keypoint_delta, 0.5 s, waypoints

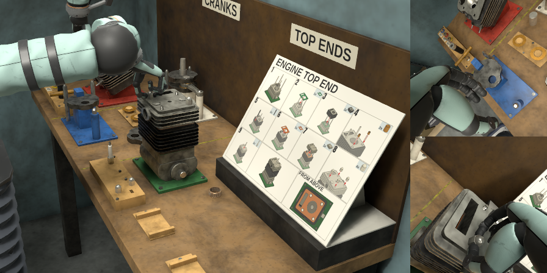R -128 485 1209, -1 100 -1, 94 1 33, 5, tips 15 26 90, 16 50 91, 6 37 54. L -329 430 1404, 19 91 -38, 42 -42 -80, 32, tips 13 -16 105, 20 -61 105, 5 -62 105. Base. Camera 1477, 1 44 90, 100 -2 0

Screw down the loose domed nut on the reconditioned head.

R501500501522501478482501522t499497499i500505500m500500501 L500500499503498497499502504t500500500i500500500m500500500 B500500500
